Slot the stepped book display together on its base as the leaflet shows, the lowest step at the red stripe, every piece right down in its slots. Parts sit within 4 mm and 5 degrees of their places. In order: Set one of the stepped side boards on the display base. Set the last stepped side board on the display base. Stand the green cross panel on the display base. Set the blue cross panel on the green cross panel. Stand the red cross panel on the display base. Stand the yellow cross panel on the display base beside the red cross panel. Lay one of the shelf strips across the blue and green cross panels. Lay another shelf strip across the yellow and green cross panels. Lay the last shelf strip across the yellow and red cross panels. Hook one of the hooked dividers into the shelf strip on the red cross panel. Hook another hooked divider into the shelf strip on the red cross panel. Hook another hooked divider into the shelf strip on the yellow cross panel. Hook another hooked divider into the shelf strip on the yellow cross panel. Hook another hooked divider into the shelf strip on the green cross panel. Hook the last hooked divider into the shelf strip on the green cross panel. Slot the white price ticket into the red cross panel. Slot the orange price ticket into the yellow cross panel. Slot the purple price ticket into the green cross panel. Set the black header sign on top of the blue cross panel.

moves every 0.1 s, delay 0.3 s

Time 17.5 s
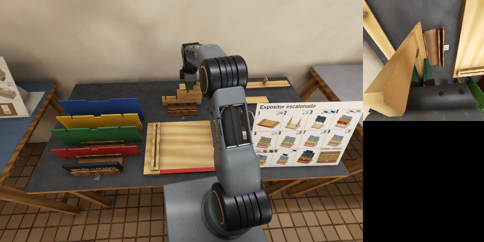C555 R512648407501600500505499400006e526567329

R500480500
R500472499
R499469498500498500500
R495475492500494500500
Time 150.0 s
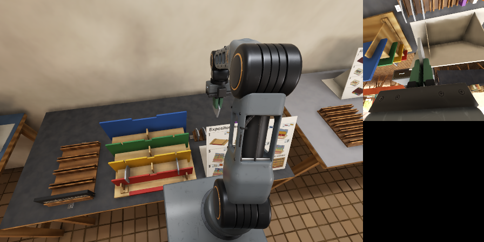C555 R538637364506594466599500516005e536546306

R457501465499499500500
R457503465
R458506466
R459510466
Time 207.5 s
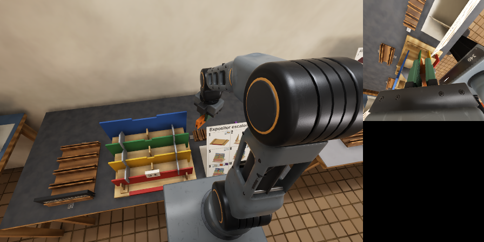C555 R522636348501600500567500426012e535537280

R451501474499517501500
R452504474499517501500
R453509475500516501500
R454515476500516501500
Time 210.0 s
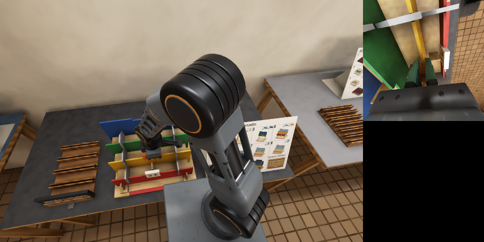C555 R475668323500600500516500401012e509545293

hold
hold
R500502500500500500516
hold
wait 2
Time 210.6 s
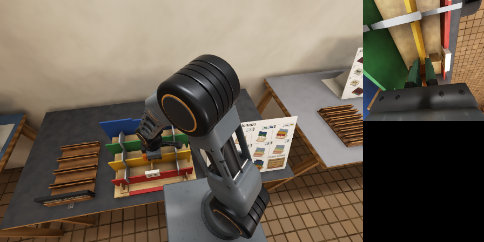C554 R475669323500600500516500401012e508547294

hold
hold
R500494500
R500485500
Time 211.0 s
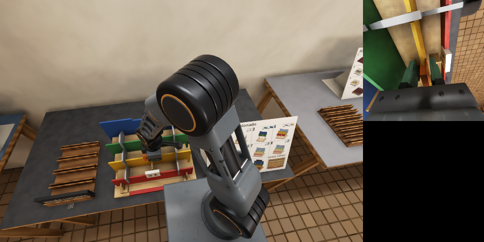C555 R475670323500600500516500401028e508547294

R501474500
R502464501500499500500
R506461504500497500500
R513465508500495500500
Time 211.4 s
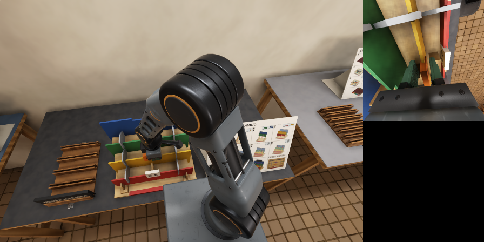C555 R475665323500600500516500401028e512544291

R522471514500491500500
R533476520500486499500
R540483524500483499500
R543489526500482500500
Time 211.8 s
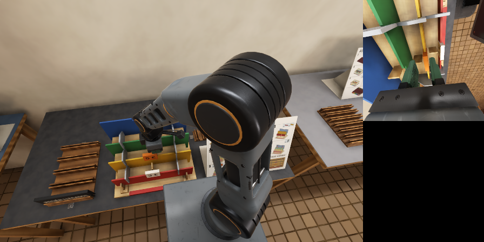C554 R478651325500600500520500402028e521539284

R544495528500482499500
R545499528500482499500
R545501528500481499500
R545502528501481499500
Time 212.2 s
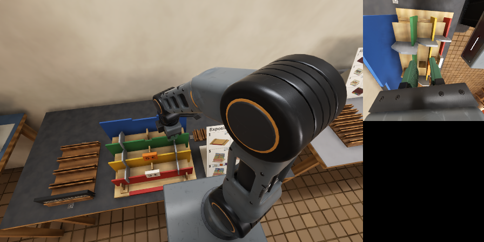C554 R496642336499600500546500411028e531537281

R545503528501481499500
R544504527500481499500
R545504528500482499500
R545503528501482500500
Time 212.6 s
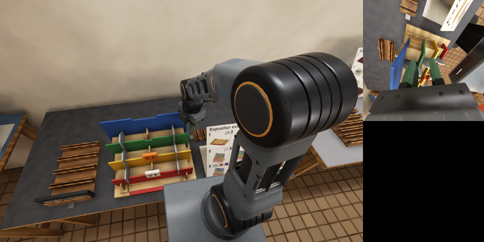C554 R514642347499600500566500425028e533538284

R545503528501481500500
R545503528500481499500
R544505528500481499500
R545507528501482499500
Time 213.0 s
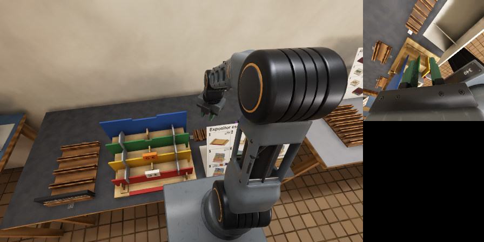C554 R536643360499600500587501450028e538541295

R545511528501482499500
R544516527500482499500
R541523526500483499500
R538531524500484500500
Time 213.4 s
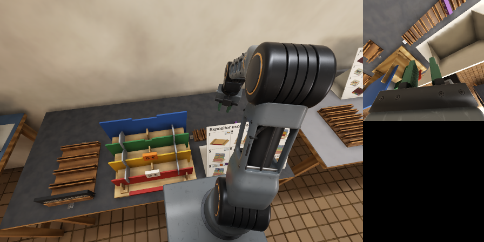C555 R553645371499600500596501473028e543544303

R533538520501486500500
R527544517501489499500
R521548514501491499500
R516552511500493499500
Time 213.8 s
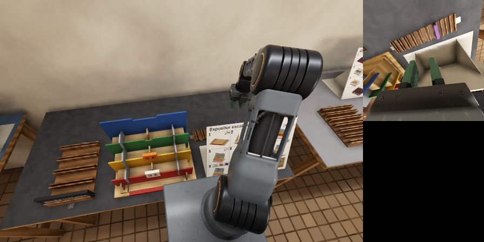C555 R573657383499600499600501501028e554557319

R512553507500495499500
R507551504501497500500
R503544503
R502534501
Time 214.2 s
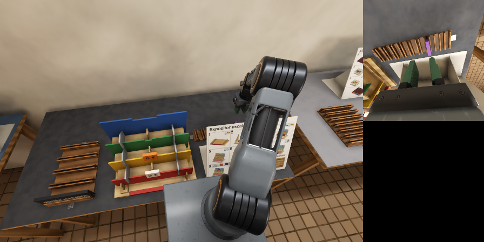C555 R581678388500600499599501514028e560572330

R501522500
R500510500
hold
R500501500500499500500
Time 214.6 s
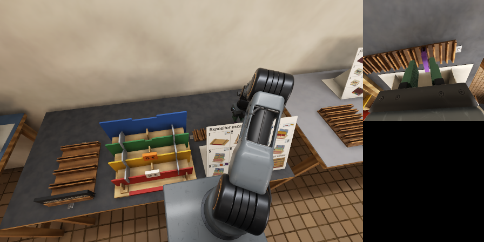C555 R583695389499600499599501516028e563583335

hold
hold
hold
R500508500
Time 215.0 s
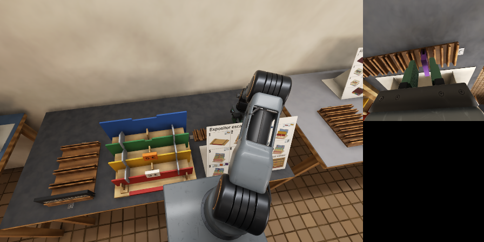C554 R583696389499600499599501516028e563583336

R500516500
R500518500
R500516500
R500513500
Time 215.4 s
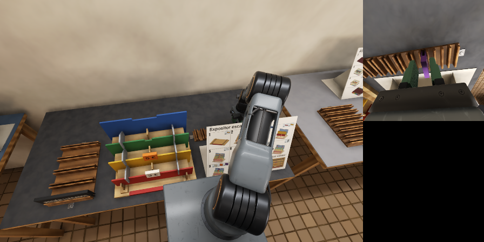C555 R583700389499600499599501516028e563586337

R500510500
R500505500
R500502500
hold
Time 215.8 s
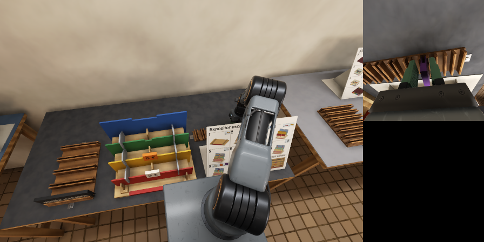C555 R583706389499600499599501516028e564590338

R500500500500500499472
hold
hold
hold
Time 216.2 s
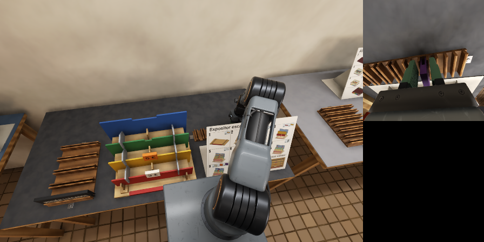C555 R583706389500600499599500516028e564591338

hold
hold
R500498500
R500490500
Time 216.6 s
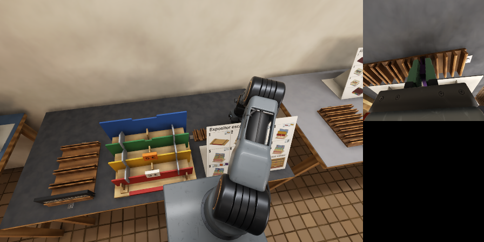C555 R583706389500600499599500516012e564591338

R500479500
R499464500
R499453499500501501500
R497448497
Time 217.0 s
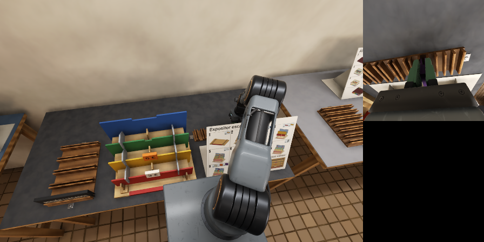C555 R583701389500600500599500516012e563587337

R496446495499502500500
R493445494499503500500
R490446492499504500500
R487448489500506500500
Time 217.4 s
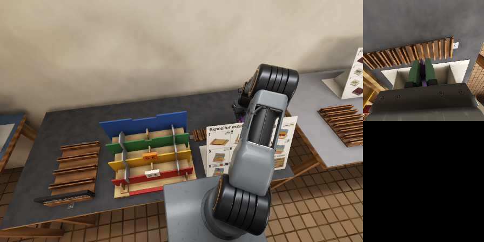C555 R582679388500600500599500514012e560571330

R483450486500508500500
R478453481499510501500
R473458478499512501500
R467466475500515500500
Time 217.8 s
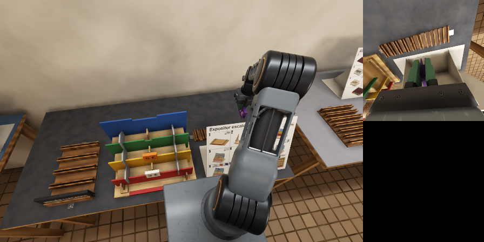C555 R577659384500600500600500507012e556560321

R462473472500517500500
R459482471499518501500
R457491471499519501500
R456497473499519500500
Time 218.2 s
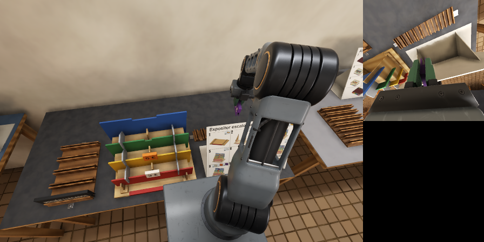C554 R562640372500600500599500484012e546544302

R455499474500519500500
R454500475500520501500
R454501476500520501500
R453501478499519501500
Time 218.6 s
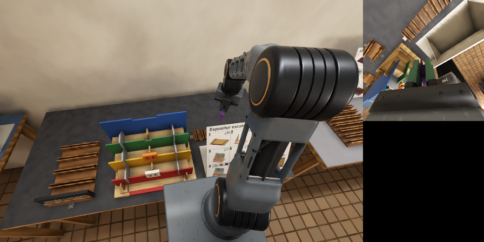C555 R543638360501600500590499456012e539539290

R452500480499519501500
R451500481500519501500
R451501482500519500500
R450501484499519500500
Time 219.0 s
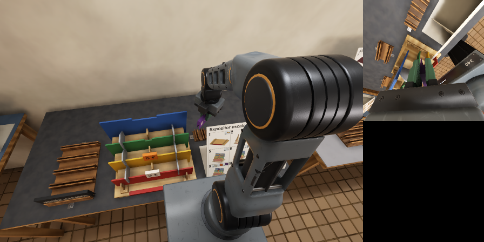C555 R523638351501600500573500432012e535537283

R449501486500519501500
R449502487500519501500
R448503488500519501500
R449506490499519501500
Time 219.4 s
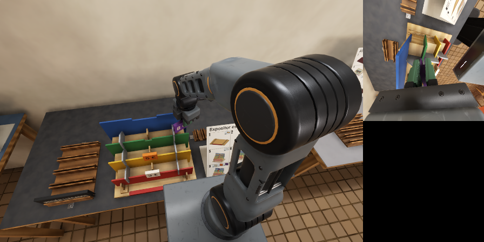C555 R501638343501600500550500414012e531537282

R452508492499518501500
R462511494500514501500
R474514496500509501500
R486518498
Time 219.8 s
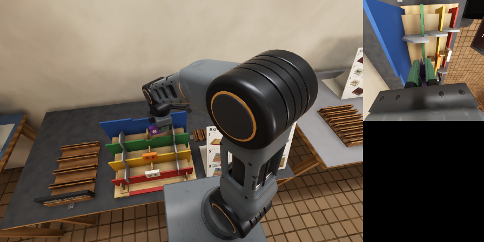C555 R479640339501600500524499403012e523540286

R495520500500501500500
R500514500
R500506500
hold
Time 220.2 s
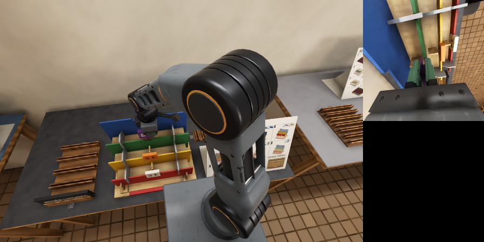C555 R472647338501600500516500401012e516542291

hold
hold
R501501500
R501504500
R501506500
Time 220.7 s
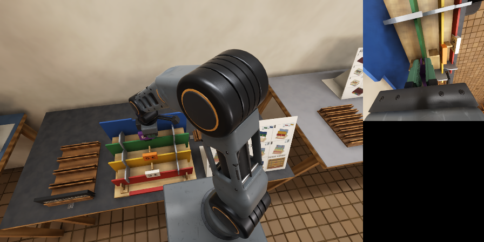C554 R472649338501600500516500401012e516543292

R500508500
R500511500500501501500
R500513500
R500512500500500500500
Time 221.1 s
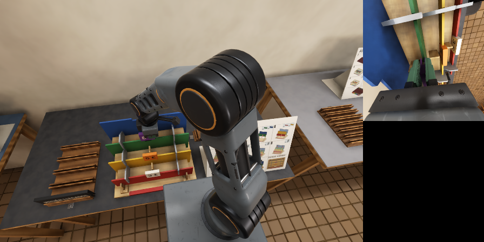C554 R472652338501600500516500401012e515544293

R500510500
R500506500
hold
hold
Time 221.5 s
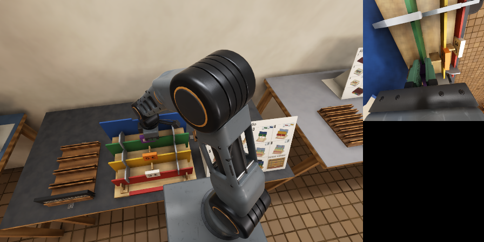C554 R472657338500600500516500401012e512545295

hold
R500502500500500500516
hold
hold
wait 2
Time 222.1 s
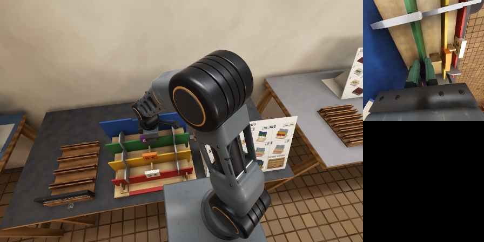C554 R472657338500600500516500401012e512545295

hold
R501498500
R500490500
R500482499
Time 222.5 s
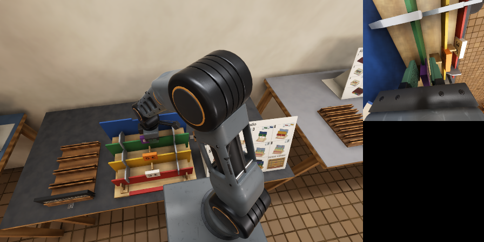C554 R472657338500600500516500401028e512545295

R500474499
R498471498500500500503
R491478491500500501500
R483489483500500502500
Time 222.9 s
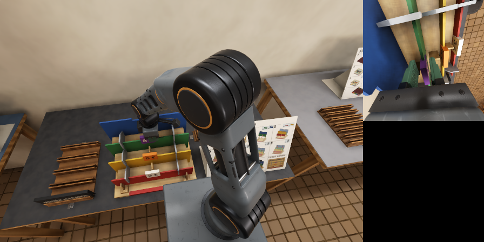C554 R472650338500600500516500401028e516543292

R473500475499500502500
R466507470499500503500
R462512468499500504500
R461514469499500505500
